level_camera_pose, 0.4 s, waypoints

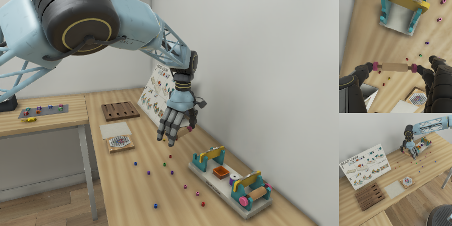R 58 413 782, 1 100 2, -68 2 -73, 113, tips 0 -71 176, 30 95 176, 0 66 178, -30 95 176. Base. Camera 529, 1 40 92, 100 -2 0
R515603445501600502432502427113t500500500i500500500m500500500r500500500 B500500500

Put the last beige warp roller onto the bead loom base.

R534604426500600500418500442099t500526501m500461497
